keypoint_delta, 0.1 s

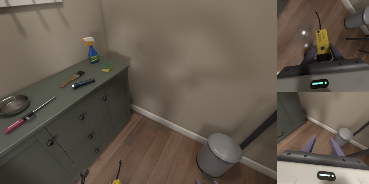R 273 608 147, 7 62 78, 100 0 -10, 60. L -131 739 128, 35 91 20, 91 -39 14, 60. Base. Head 6 40. Camera 1367, 0 64 76, 100 0 0

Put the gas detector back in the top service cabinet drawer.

R500499499499501501499501501 L500499500491504498509497501 B555501535
